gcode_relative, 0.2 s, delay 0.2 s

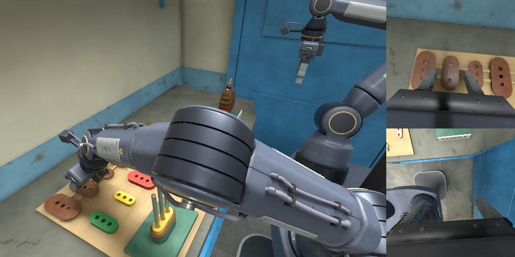R 199 -320 288, 0 0 -100, 0 -100 0, 110. L 707 261 69, 59 0 -81, 0 -100 0, 61. Base. Camera 250 502 534, 34 -76 -56, -91 -42 2

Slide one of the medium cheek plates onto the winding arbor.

T2 G91 G1 X0.0 Y-0.5 Z-12.9
